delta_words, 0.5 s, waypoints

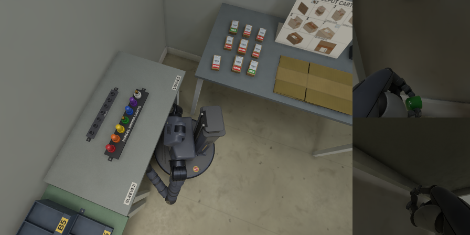R -382 1085 391, -77 11 63, 23 -88 42, 0, tips 33 78 95, 29 110 122, 5 41 64, -10 37 59, -22 38 54. L -380 1508 213, -33 73 60, 94 32 13, 12, tips 15 -27 124, 15 -63 126, 7 -45 63, -11 -43 56, -22 -42 51. Base. Camera 1777, 0 94 34, 100 0 0

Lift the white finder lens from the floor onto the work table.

R right 0 tipaway 0t500500500i500500500m500500500r500500500l500500500 L right 0 close 12t502488497i501511497m500500500r500501500l501501500 B499500525
